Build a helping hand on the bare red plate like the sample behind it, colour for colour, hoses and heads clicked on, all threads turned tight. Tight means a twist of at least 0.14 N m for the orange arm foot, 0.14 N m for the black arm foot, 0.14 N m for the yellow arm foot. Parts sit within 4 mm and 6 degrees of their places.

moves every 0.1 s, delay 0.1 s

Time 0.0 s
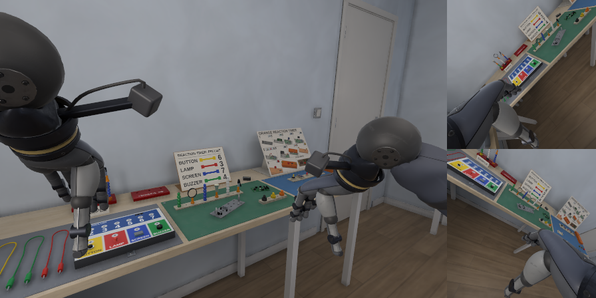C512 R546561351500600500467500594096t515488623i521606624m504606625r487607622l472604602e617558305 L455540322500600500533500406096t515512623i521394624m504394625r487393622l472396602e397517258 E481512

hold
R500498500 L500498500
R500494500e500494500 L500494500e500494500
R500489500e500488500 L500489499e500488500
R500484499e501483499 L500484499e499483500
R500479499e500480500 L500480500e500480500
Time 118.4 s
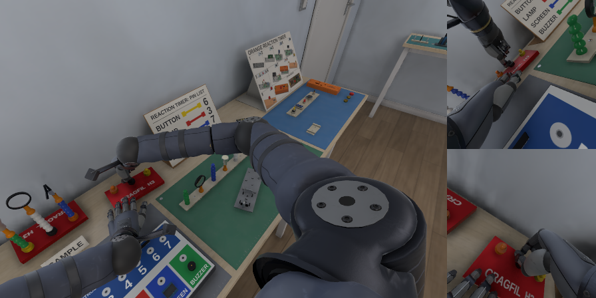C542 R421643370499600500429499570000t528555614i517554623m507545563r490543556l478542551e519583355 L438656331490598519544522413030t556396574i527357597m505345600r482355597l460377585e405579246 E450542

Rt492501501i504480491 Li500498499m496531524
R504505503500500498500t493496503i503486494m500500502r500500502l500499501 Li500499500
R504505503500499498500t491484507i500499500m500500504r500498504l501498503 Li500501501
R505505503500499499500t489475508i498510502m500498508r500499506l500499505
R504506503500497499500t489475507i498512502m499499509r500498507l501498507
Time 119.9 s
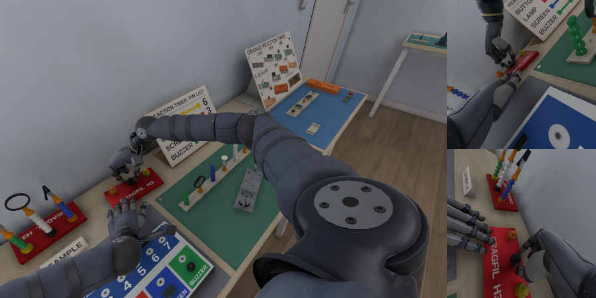C542 R422643371499600501401499490012t513531623i514573626m506543571r490540564l479539557e520579356 L437656331489597519545522413030t556396574i526357597m504346601r482356598l460377585e405579246 E450542

Rt506531487i507464486m500500497r500500497l501501498 Lr502510510
Rt504489503i500497500m500500503r500500502l500500502 Li501502503
R500503490t501471510i500504501m500499504r500500502 Li501501502r503510510
R501503492i500504501 Lm497528522r503509509
Rt505475507i500502501m500500502r500500502l500500502 Li500501501
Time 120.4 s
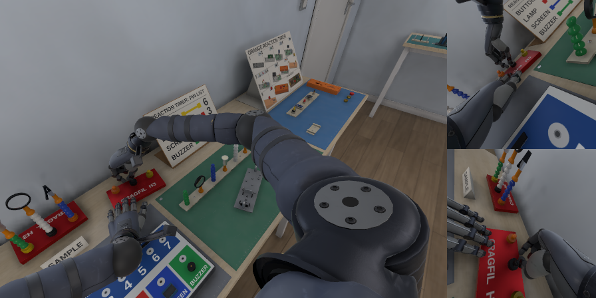C542 R421643371499600501401499489000t510543620i515566625m506542573r490540563l479539558e520579356 L438656332489597520544523413030t556396574i527357597m506347602r483356599l460377585e405579246 E450542

R503505499t507475505 Lm495528522
R504505499t509472506m500501501r500500502 L497521495m495528522r501508508
R510506495t511470505i500499499l500500501 Lm495527522
R518506489499501498500t512470505 Li499501501
R517507489t515471504 Lm494527522
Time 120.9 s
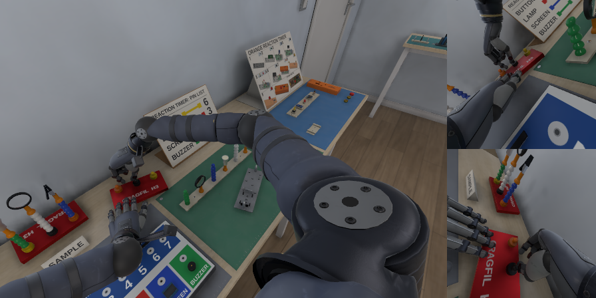C542 R422642369498600501401499488004t508536622i515567625m506543574r490540566l479539559e521579356 L438656331490597520544523413030t556396574i527357597m506346601r483356598l460377585e406579246 E450542

Rt519468504 Lm494527522
Rt522464505 Lr501508508
Rt524462504
Rt527460504
R509507494t527459503 L495521495m494528523
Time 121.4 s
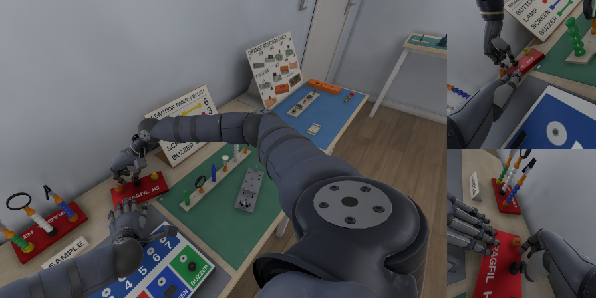C542 R424642368498600502401498488001t505539620i515566625m506543574r490540566l479539560e525579357 L439656331490597520545523413031t556396574i527356597m505345601r482355598l460377585e406579246 E450542

Rt528458503 Lr501508508
Rt529457502 Lm493529523
hold
R517509494t528457502
R528509495t529457501 Lm493530524
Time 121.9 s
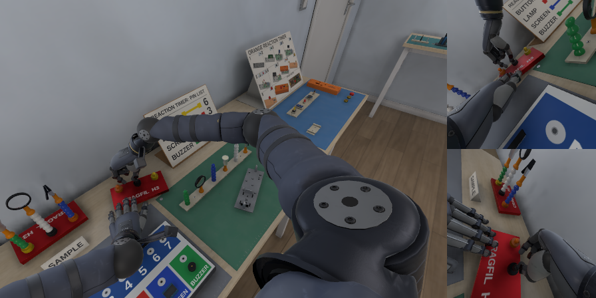C542 R424642368497600502401497488003t506537621i515566625m506543574r490540566l479539560e525579357 L439656331490597520545523414031t556396574i527356596m505345600r482355597l460377585e406580246 E450542

R529510495t529456502 Lm493531524
R524512495 Li499502503r501509509
Rt506494500 Lr501509509
Rt488523501i501493499
R498504503t487527501i501490499 L495521495i501501501r503508508
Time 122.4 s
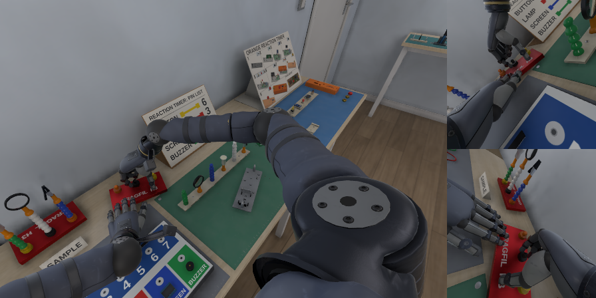C542 R430643367499600501401499489041t530502625i515573626m506543574r490540566l479539560e530578358 L437656332489597520544523413030t556396574i526356597m503346601r481356598l460377585e405580246 E450542

R499504503t492519499i500490499 Li501501501r503508508
Rt493510499
Ri500490498 Lr503507507
R499504504 Lr504507507
R495504508i501490498 L496521495m495529522
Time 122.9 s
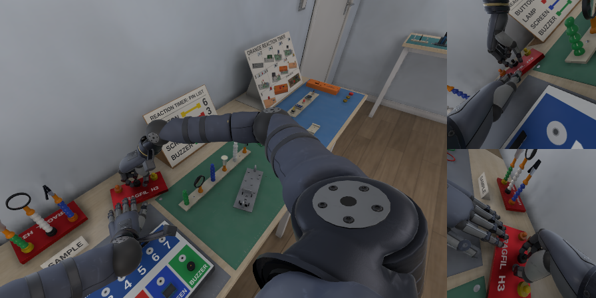C542 R430643367500600501401500489014t515527624i514569626m507543574r490540566l479539560e530578358 L438656332489597520544522413030t556396574i527356597m504346601r482356598l460377585e405579246 E450542

R491504511i501490498
Lm495528522r503506507
R497504508
Lr503506506
Ri500497500 Li500501501r503506506
Lm494528522
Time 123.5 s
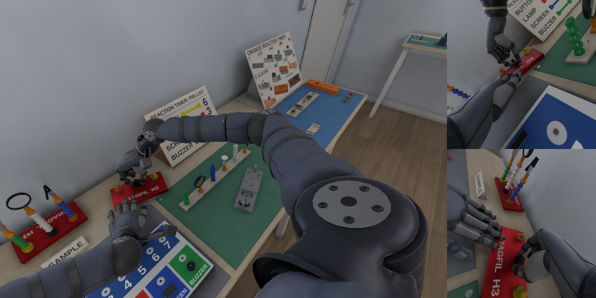C542 R428643368500600500401500489011t515527624i515563625m507543574r490540566l479539560e527579358 L438656332490598520544522413030t556396574i527356597m504346601r482356598l460377585e405579246 E450542

Ri501498500
Rt500502500i500499500 Li500502501m494527522
R500504507t501512497i502489497m500500499r500500499l500500499 Lr503506506
R500505507500502499500t502522493i503479492m500500497r500500497l501500497
Rt502528490i504472488 Li500502503r503506506
R500505506500505500500t502526490m500500497r500500497l501501497 Li500502502
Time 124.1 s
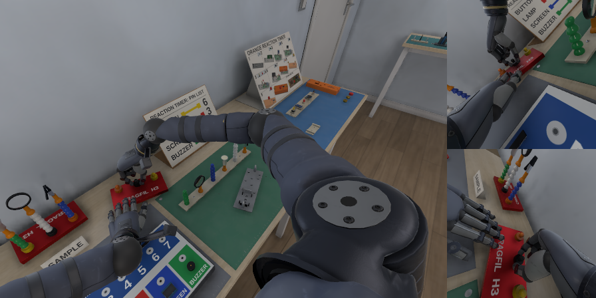C542 R428643369500600500400500490008t516530624i516563625m507543572r490540564l479539558e527579358 L438656331490598519544522413031t556396574i527356596m504345600r482355597l460377585e405579247 E450542

R499505506500515500500t502526490i504472488m500500497r500500497l501500498e504493503 Li500502503r503506506
R499505505500524499500i501473488m500500497l500500498e504492503 Lm494528523e502497504
R499505506500528499500m500500497r500500497l500500498
R499505508500530499500
R500505508500530499500t508527490m500500497r500501497l500501498 Lm494529523
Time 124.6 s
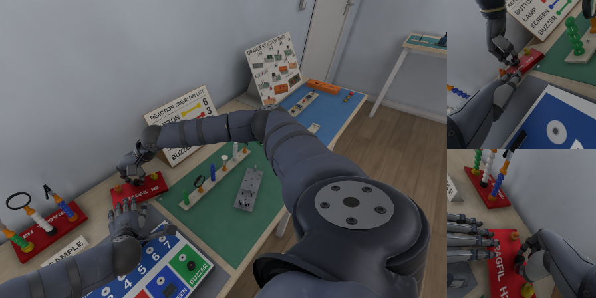C542 R428643368500600500403500526007t511531624i518561625m507544567r490540560l479540554e529577359 L438656332490598519544522413031t556396574i527356596m504345600r483355597l460377585e405578247 E450542

R501505509500530499500 L495521496
R501505509500530499500t513527490m500500497l500501498 Li499503503
R502505509501528499500t515527490m500501498r499501498 Lr502506507
R503505509501517499500t518527489 Lm494529523r502506507
R503505509501507499500t521527490m500501499l500501499 Li499503504
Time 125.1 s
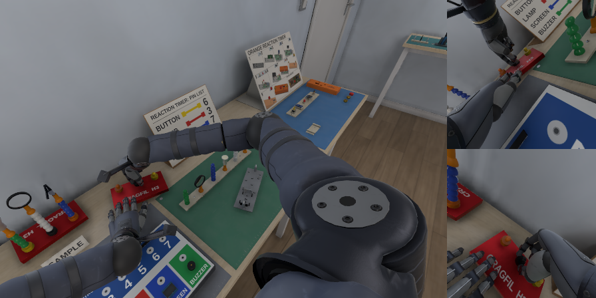C542 R427643368499600500427500568004t504532623i520558624m507544564r490542557l478541552e526581357 L438656332490598520544522413030t556396574i527357596m505345600r483355597l460377585e405578247 E450542

Rt523527490r500502499
hold
Rt524528489 Lm494530523r502506506
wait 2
R503505510500502499500t516520494i500482492
R503505509500501499500t505506499i499495498
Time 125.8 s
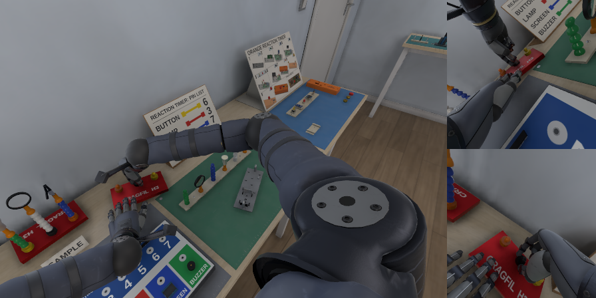C542 R427643368499600500428499569005t504532623i520558624m507545563r490543556l478542551e525581357 L438656332490597520544522413030t556396574i527357597m505346601r482356598l460377585e405578247 E450542

Rt500499500i500501500
R503502509500500498500t500497500i499502500 Lr502505505
R503489509t501496500i500503500 Li499502503
R501475509500499499500
R495478504500492500500i500500499m500500501e503486504 Lm494529522
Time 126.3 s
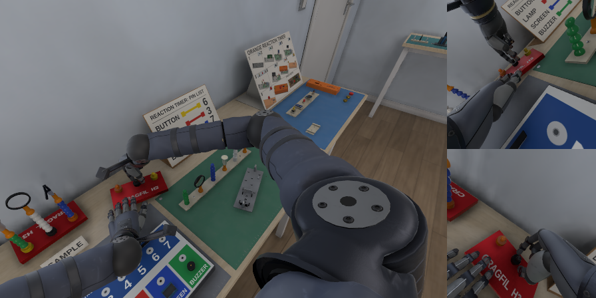C542 R428639369500600500427500568010t504528623i520562625m507545563r490543556l478542551e526580357 L438656331490597520544522413030t556396574i526356597m504346601r482356598l460377585e405578247 E450542

R490490502500485500500t505499501i497502500m500499505r500499502l500500503e500489503 Li500506505
R487500502499482500500t508499502i497503501m500500506r500498506l501498505 Li500506505r503504505
R488504502499481500500t508500501i497503501m500500506r500498504l501497505 Li500504503
R489505502500481500500t506500501i497502501m500500506r500498506l501498504 Li500502501m495528522
R489505502500481500500m500499505r500499505l500500503
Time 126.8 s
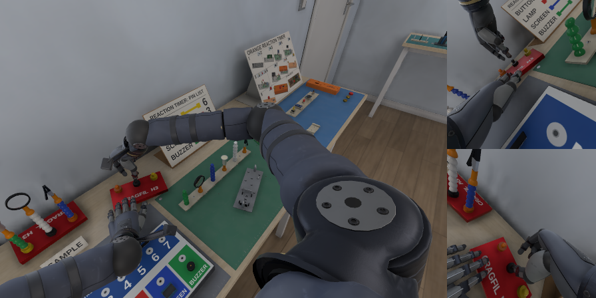C542 R424634369500600500410500543013t512527624i517565625m507544570r490541561l479539556e525575358 L438656332490597520544522413030t556396574i526357597m504346601r482356598l460377585e405578247 E450542

R489505502499481500500m500500502l500500502 Li500501502m495527522r503504504
R489506502499481500500m500500502r500500502l500500502 Li501500501r503503504
R489506502500481500500t501501500r500500501 Li501501502r503504504
R489506502500481499500 Li500503503r503504504
R489506502500481499500 Lr502504504
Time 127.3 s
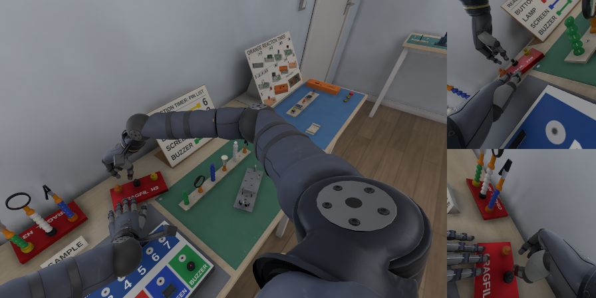C542 R419636369500600500400500508013t514527625i515566626m507544574r490540566l478539559e521576358 L438656331490598520544522413031t556396574i527356596m504345600r483354597l460377585e405579247 E450542

R489505502500481500500 Lm495529523r502505505
R489506502500481500500 Li500503504
R490507502500482500500 Li500504504
R492515502500487500500 Lm495529523
R494522501500492500500 Lr502505505
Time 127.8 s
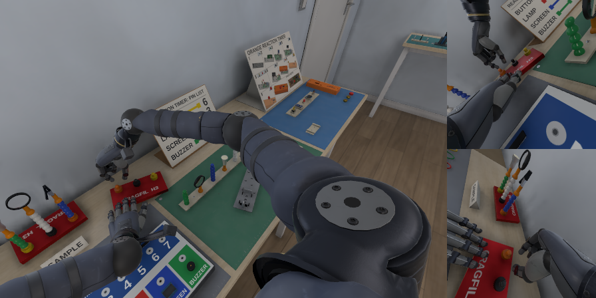C542 R414638368500600500403500474012t515528625i515566626m507544574r490540566l478539559e512579355 L438656331490598520544522413030t556396574i527357597m504346601r483355597l460377585e405579247 E450542

R492517498 Li501503504
R489508493 Li501502503r502505506
R496504479500500499500e506497503 Li501503504
R508503469e520496508 Li500503504
R519503480t505501500e527498508
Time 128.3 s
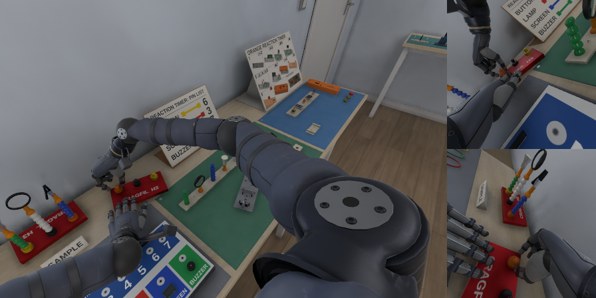C542 R414643360500600501405501470017t507522625i515566626m507544574r490540566l478539559e511581354 L438656331490597520544522413030t556396574i527357597m504346601r483355598l460377585e405578247 E450542

R520503498t510506500e523499506
R508503524t503502500e505500502
R492503536t500501500e483501496
R480503530t499500500e473500493 Lr501505505
R477504507i499493498e476500493
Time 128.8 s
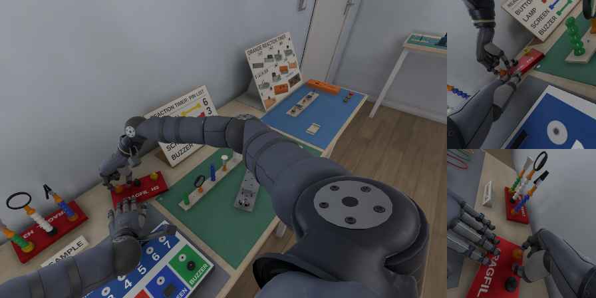C542 R416642367500600501405500469014t516528625i515569626m507544574r490540566l478539559e513581355 L438656332490598520544522413030t556396574i527356597m505346601r483355598l460377585e405579247 E450542

R488503481e496500499
R504502470500500500500e516498506
R517503480i500501501
R520503499t507506499
R508503524 Li501503503
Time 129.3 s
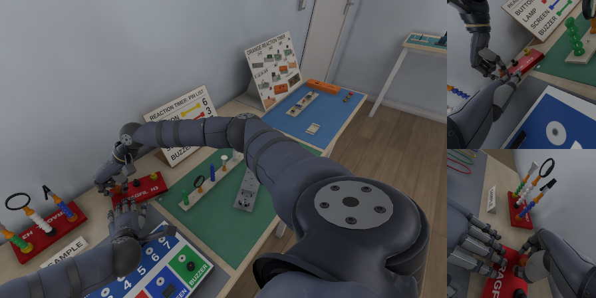C542 R417642358500600501405500469014t514526625i515566625m507544574r490540566l478539559e514580355 L438656331490597520544522413030t556396574i527356597m504346601r482355597l460377585e405579247 E450542

R492503536t501500500
R480504529t500499500i499496499 Li501503502
R477505506t499499500i499492498
R488503480i500498499
R504502469
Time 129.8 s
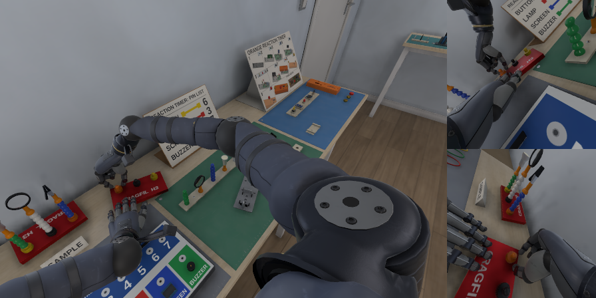C542 R412643363500600501405500469014t511526624i515565625m507544574r490540566l478539559e509581353 L438656331490597520544522413030t556396574i527357596m504346601r483355597l460377585e405578247 E450542

R517503480t504502500i500501500 Li500502502
R520503499t508506500e523496507 Lr501504505
R508503525t503503500 Lm495528523
R491503536t500501500 Li500501502
R480503529t499500500 Lr501504504
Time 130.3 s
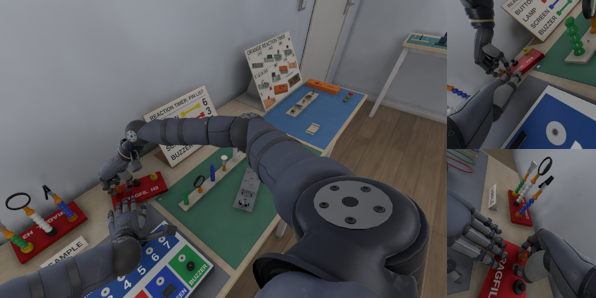C542 R417642362499600500405500468015t516528624i516572626m507544574r490540566l478539559e516580356 L438656332490598519544522413031t556396574i527356596m504345600r483355597l460377585e405579247 E450542

R477504506i499493499 Li500502503r501505506
R488503481i500498500 Li500504504
R504503470 Li500504504r501505505
R517503480 Li500504504m496530523r501507507
R520503499t508506500e523496507 Li500503504m496530523
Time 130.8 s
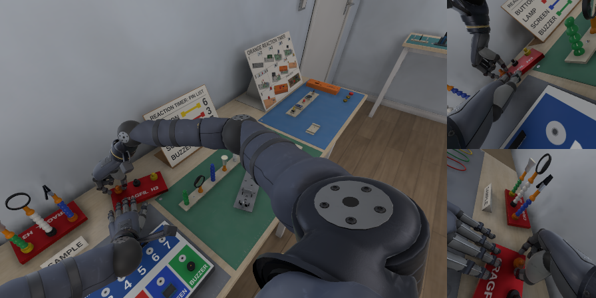C542 R415643358500600501405500469016t511524625i515566625m507544574r490540566l478539559e511581354 L438656331490597520545522413030t556396574i527357596m504345601r482355597l460377585e405579247 E450542

R508503524t503502500 Li500503504m496530523r501505505
R491503536t500501500 Li500504505
R480504530t499500500 Li500503504
R477505507i499493499
R488503480i500498500 Lr501504504
